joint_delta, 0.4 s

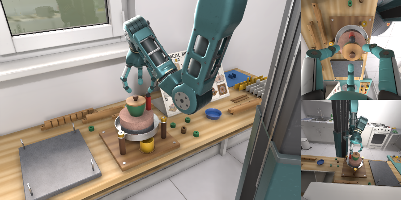R joints 34 5 127 -28 -100 -147, 327 -229 235, 0 0 -100, -17 99 -1, 68, tips 0 -41 152, 37 21 153, -38 22 153. Torso joints 819. Base. Camera 140 552 633, 16 -85 -50, -98 -18 -2

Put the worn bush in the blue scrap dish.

R662491471537552472468t500515500i486492499m514492499 B500500500
